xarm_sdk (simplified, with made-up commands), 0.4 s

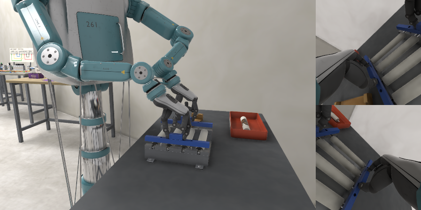R 523 -23 95, 1 -1 -100, 90 43 0, 24, tips 17 20 124, 17 72 125, 6 45 63. L 434 159 95, 1 -1 -100, -90 -43 0, 24, tips 15 -19 124, 15 -73 125, 7 -44 63. Base. Camera 933 -566 359, -65 72 -24, 74 67 0
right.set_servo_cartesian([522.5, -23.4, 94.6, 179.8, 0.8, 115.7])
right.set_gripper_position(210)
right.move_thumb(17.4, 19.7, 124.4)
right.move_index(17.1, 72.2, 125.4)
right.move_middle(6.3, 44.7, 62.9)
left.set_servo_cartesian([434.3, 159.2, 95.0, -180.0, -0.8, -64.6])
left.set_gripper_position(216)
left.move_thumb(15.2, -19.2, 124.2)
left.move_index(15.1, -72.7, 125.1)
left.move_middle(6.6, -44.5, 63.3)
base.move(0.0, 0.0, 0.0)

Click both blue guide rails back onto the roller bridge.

right.set_servo_cartesian([522.5, -24.8, 90.9, 179.7, 1.0, 115.7])
right.set_gripper_position(78)
right.move_thumb(19.9, 47.9, 116.3)
right.move_index(18.5, 44.6, 116.4)
left.set_servo_cartesian([434.2, 159.5, 92.2, -179.8, -1.0, -64.7])
left.set_gripper_position(82)
left.move_thumb(16.3, -35.2, 121.1)
left.move_index(17.0, -57.5, 122.0)
left.move_middle(6.6, -44.0, 63.9)
base.move(0.1, 0.0, 0.0)
